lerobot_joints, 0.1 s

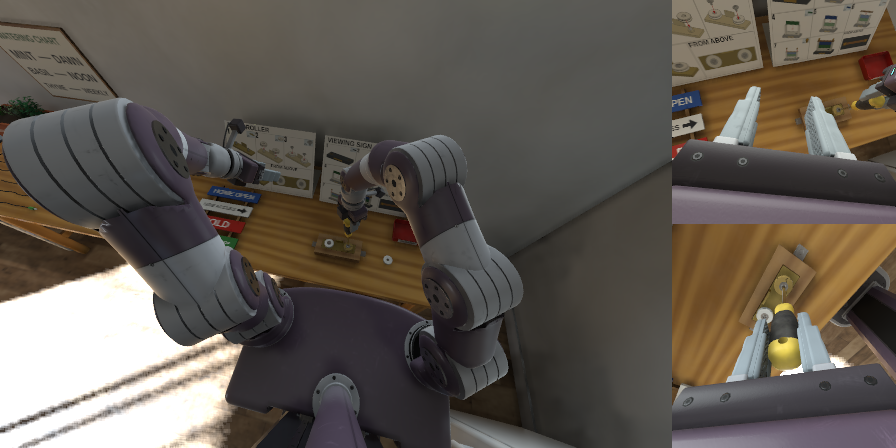R joints -34 32 21 91 0 36 -98, 407 46 224, 0 -1 -100, -73 -68 1, 31. L joints 37 -7 24 118 63 41 71, 418 298 408, 61 -27 -74, -41 -91 0, 50. Torso joints 778. Base. Camera 8 15 878, 51 10 -86, 20 -98 0
{"right_j1.pos": -34.2, "right_j2.pos": 31.6, "right_j3.pos": 21.0, "right_j4.pos": 91.1, "right_j5.pos": -0.3, "right_j6.pos": 36.5, "right_j7.pos": -98.4, "right_grip.pos": 33, "left_j1.pos": 37.3, "left_j2.pos": -6.8, "left_j3.pos": 23.7, "left_j4.pos": 117.8, "left_j5.pos": 62.8, "left_j6.pos": 41.2, "left_j7.pos": 70.6, "left_grip.pos": 53, "t1.pos": 777.7, "forward.pos": 0.0, "left.pos": 0.0, "turn_left.pos": 0.0}

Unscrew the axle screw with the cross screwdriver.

{"right_j1.pos": -34.2, "right_j2.pos": 31.6, "right_j3.pos": 21.3, "right_j4.pos": 91.0, "right_j5.pos": -0.5, "right_j6.pos": 36.2, "right_j7.pos": -125.7, "right_grip.pos": 23, "left_j1.pos": 37.3, "left_j2.pos": -6.8, "left_j3.pos": 23.6, "left_j4.pos": 117.8, "left_j5.pos": 62.8, "left_j6.pos": 41.2, "left_j7.pos": 70.6, "left_grip.pos": 53, "t1.pos": 777.6, "forward.pos": 0.0, "left.pos": 0.1, "turn_left.pos": 0.0}
